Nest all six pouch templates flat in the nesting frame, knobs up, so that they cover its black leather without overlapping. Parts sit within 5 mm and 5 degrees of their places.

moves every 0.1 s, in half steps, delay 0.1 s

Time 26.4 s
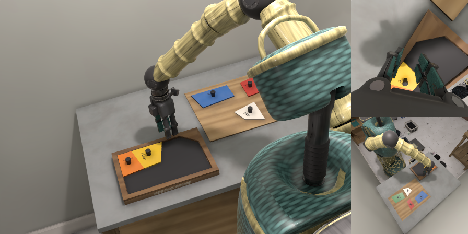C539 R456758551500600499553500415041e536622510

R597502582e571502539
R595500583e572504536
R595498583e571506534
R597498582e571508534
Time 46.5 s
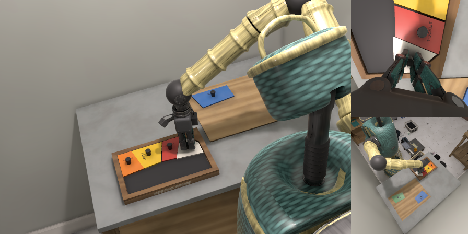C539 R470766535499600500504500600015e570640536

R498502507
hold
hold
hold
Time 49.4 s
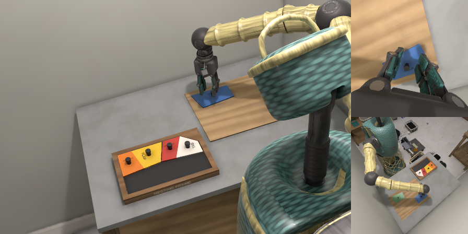C539 R496758605500600499407500536040e597666549

R514512542502476499500
R507518523502486499500
R502516510
R499510503
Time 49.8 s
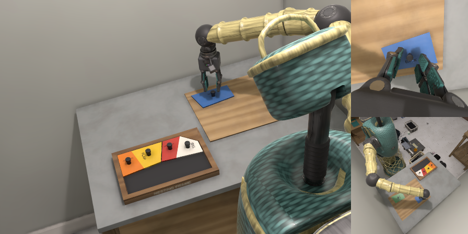C539 R499761613500600499402500521040e596671550

hold
hold
R500500500
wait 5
R497498499
hold
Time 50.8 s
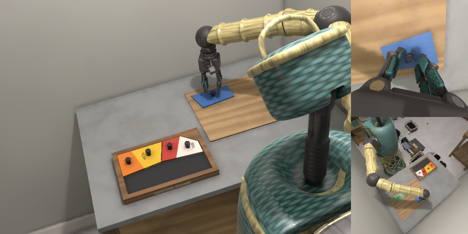C539 R499762614500600500402500522040e596672550

hold
hold
R499508498
R497518497
R497524499
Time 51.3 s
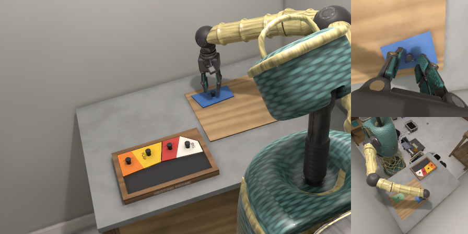C539 R499763613500600500402500522040e595673550

R499524498
R500520500
R500514500
hold
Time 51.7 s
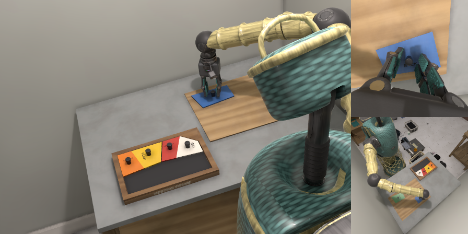C539 R498768613500600500402500522040e595674551

R499502498
R499500498500500500460
hold
hold
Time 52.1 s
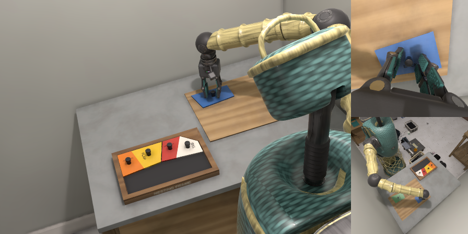C539 R498769613500600500402500522037e594675551

R500498500
hold
hold
R500482500
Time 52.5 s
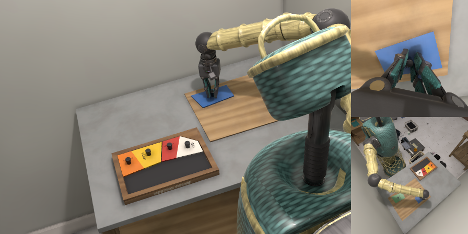C539 R498769613500600500402500522017e594675551

R499462498e509488496
R496444491500506500500
R490440480500514500500
R478446466500526500500
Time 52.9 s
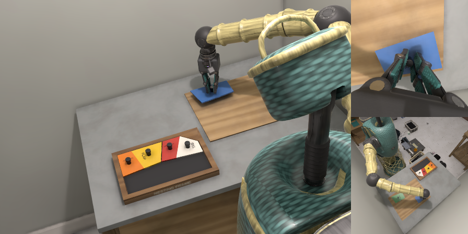C539 R498761612500600500403500525017e596672550

R467460448500540500500
R457478429500558500500e486464491
R450492416500570500500e479464489
R447498409500574500500e467460487
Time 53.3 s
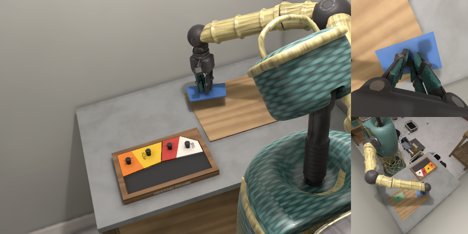C539 R490754600500600500418500557017e594663548

R445498408500576500500e462460485
R445498408500576500500e459458482
R445498408498576501500e451456480
R446496407498576501500e448454477
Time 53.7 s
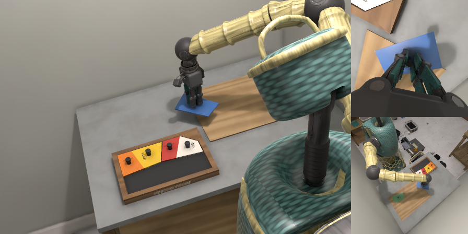C539 R479754580500600501461499592017e586654545

R446498407500576500500e445454474
R445498408500576500500e439454470
R445498408500576500500e435452465
R446498407498576501500e431452460
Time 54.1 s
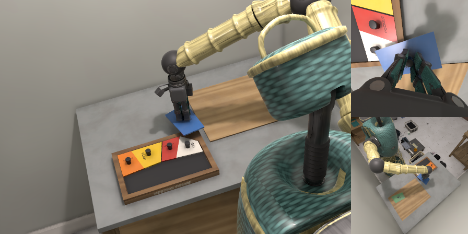C539 R467754560500600500516500599017e574644539

R447498409500576500500e429452455
R445496408500576500500e426454449
R445498408500576500500e424454444
R445498408501576502500e422454438
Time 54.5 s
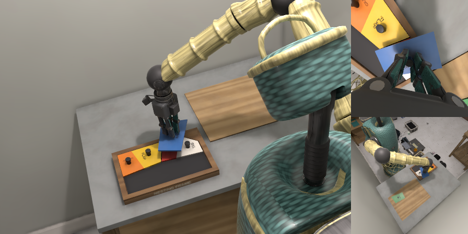C539 R455754540500600500567500574017e558633529

R445498408501576502500
R446498407498576501500
R447498409498574501500
R453498419500568500500e430468424
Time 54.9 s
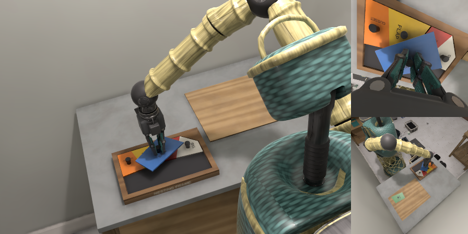C539 R443754520500600500597500526017e540623514

R460498430500558500500e441476433
R468506446500546500500e452488448
R475516458501534502500
R483522474499522503500
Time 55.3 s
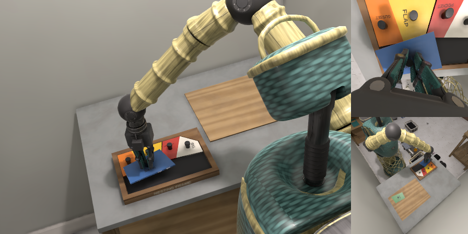C539 R435756506500600500599500484017e524618497

R490522487498512501500
R498520494
R499516498
R500512500
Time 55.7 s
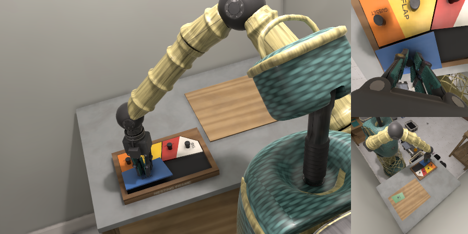C539 R433760504500600499598500478017e521620496

R500508500
R502506499
R502504499
hold
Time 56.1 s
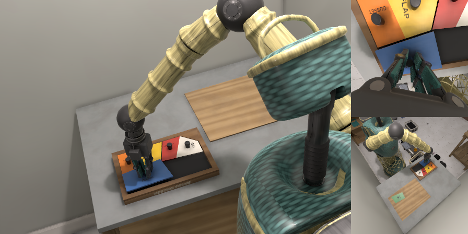C539 R433762504500600500598500478017e520621496

R500500500
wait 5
R502500499
hold
hold
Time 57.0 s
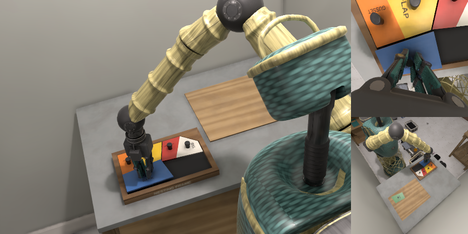C539 R434762504500600500598500478017e520621496

hold
R501502502501500502500
R503504501501502502500
R503508501
R500508500
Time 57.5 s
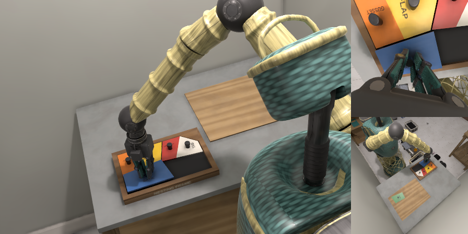C539 R434763504499600500597501478017e520621496

R498510501
R500512500
R500510500
R499504498
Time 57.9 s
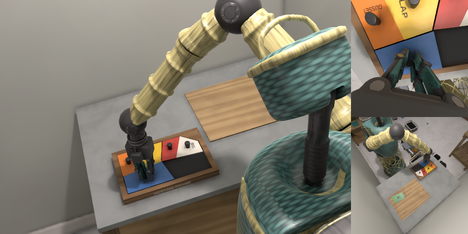C539 R434765504499600500597501478017e519622496

R499500498
R499500496
R499502496
hold
R501502497
hold
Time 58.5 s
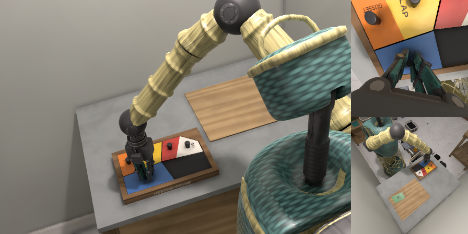C539 R434766504499600500597501478017e518622496

R499502496
R501502497
R501502497500500500517
hold
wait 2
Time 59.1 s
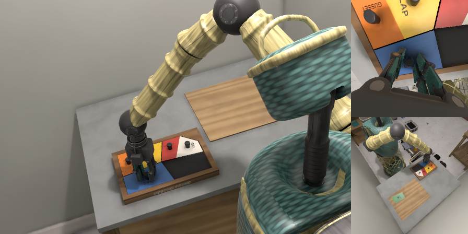C539 R434766504499600500597501478034e518622496

R500498500500500500506
R500490500
R501480502e512492504
R509472505500502500500e521486505
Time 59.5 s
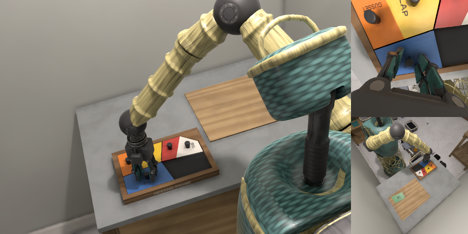C539 R434765504499600500597501478040e518622495

R520470512500506500500e527480504
R537474522500510500500
R557480536500516500500
R580488550500524500500
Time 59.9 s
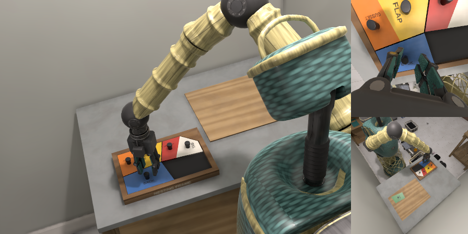C539 R438760506499600500596501474040e524618496

R597496561500528500500e561472519
R603498565500530500500e565476524
R603500565499532498500e564478520
R603500565499532498500
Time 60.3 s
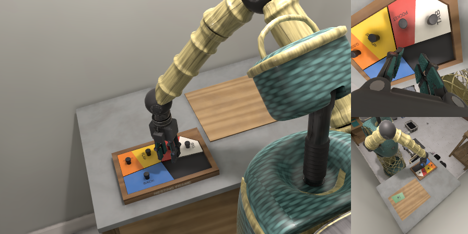C539 R457758519499600501589502455040e537611500

R603500565499530498500
R603500565499530498500e562484516
R603500565499530498500e562486516
R603500567500532500500e562488515
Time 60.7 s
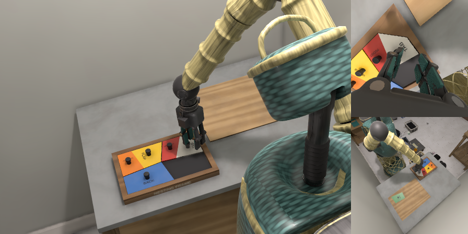C539 R479758533499600500577501436040e551607503

R603498565502532499500e559490513
R603500565501530497500e559492513
R603500565499530498500e557496514
R603500565499530498500e557498514
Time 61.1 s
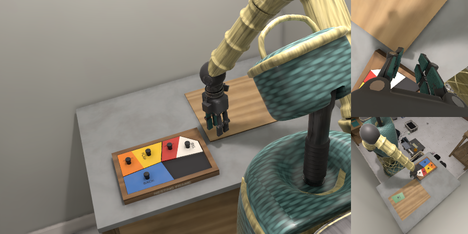C539 R505758549499600500557501418040e568605508

R603498565501530497500e556498512
R603498565501532497500e556500512
R601500566502532499500
R601500566500530500500
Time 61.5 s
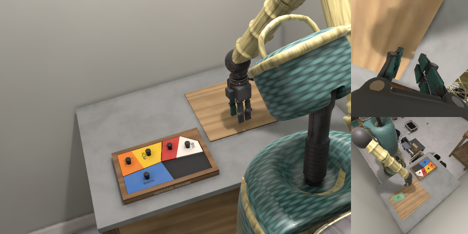C539 R527758563499600500537500407040e581606511

R603500565499530498500e553508514
R603500565501530497500e553510514
R601500566501530497500e550512513
R592500559501528497500e543512511
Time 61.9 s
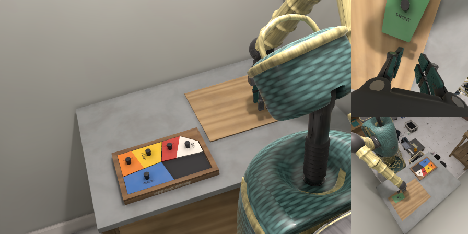C539 R547758575499600500517500402040e591607514

R578500551502524499500e534512510
R560504539502518499500e523512510
R543510528499514498500
R528516517499510498500
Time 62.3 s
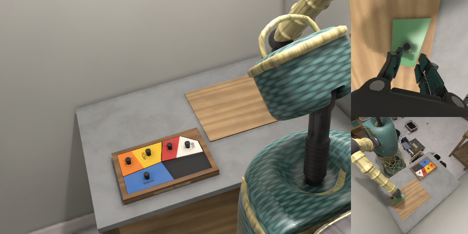C539 R564759586499600500500500400040e600610516

R515518511
R506514504
R500508500
hold
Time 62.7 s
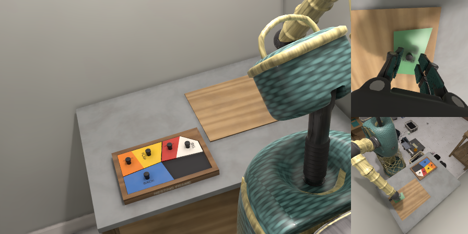C539 R568762589500600499495499400040e601613519

hold
hold
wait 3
R497498499
hold
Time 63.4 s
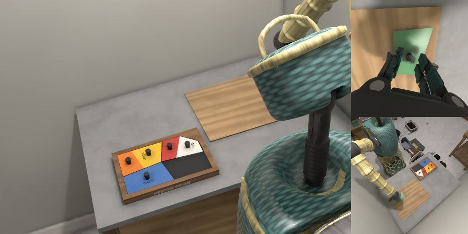C539 R568763589500600500495500400040e600613519

hold
R500500500
R500502500
R500508500
R500516500
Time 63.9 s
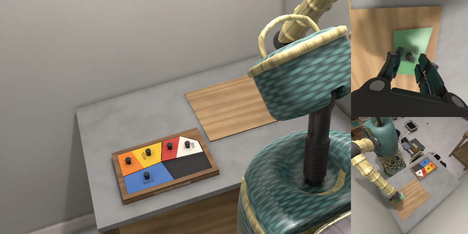C539 R568763589500600500495500400040e600613519

R500522500
R500524500
R499520498
R499514498
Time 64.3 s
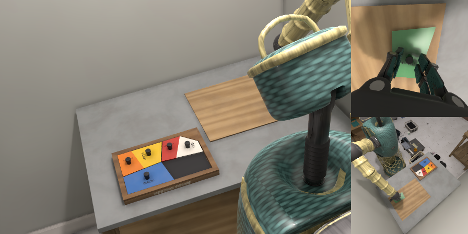C539 R568768589500600500495500400040e599616522

hold
R500502500
R500500500500500500460
hold
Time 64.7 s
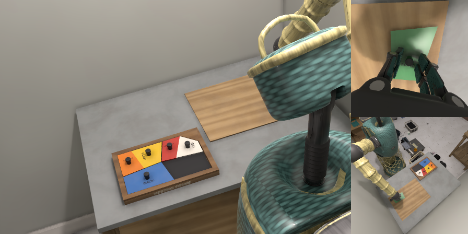C539 R568769589500600500495500400040e598616522

hold
hold
hold
hold
R497480499e509490490
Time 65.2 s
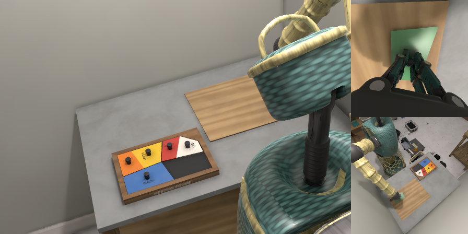C539 R568769589500600499495499400015e599617522

R497462499e512480480
R493446494502494499500e512470471
R484442487500486500500e512468470
R469448476500472500500e510470470
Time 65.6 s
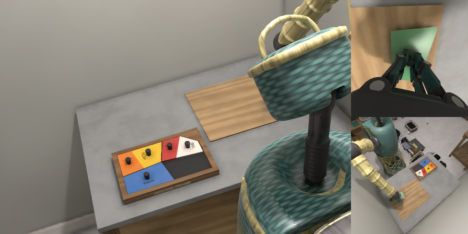C539 R568762589500600500497500400015e601613518

R454460464500456500500e508478477
R434478453500440500500e505486485
R422492443498428501500e502496495
R418500438498422501500e498502501
